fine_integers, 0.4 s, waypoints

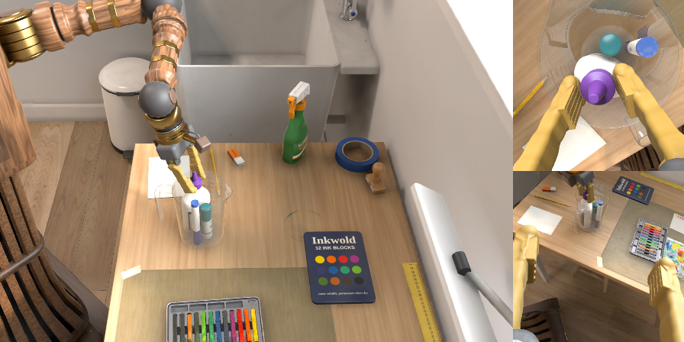R 377 -29 399, 37 79 -49, 87 -48 -11, 100. L 502 323 151, 31 12 -94, 36 -93 0, 28. Camera 1199 -274 1062, -47 54 -69, 74 68 3
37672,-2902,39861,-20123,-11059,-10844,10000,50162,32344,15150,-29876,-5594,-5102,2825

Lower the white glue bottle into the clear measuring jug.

37676,-2912,39879,-20119,-11058,-10857,10000,50143,32360,15063,-29872,-5594,-5083,4033
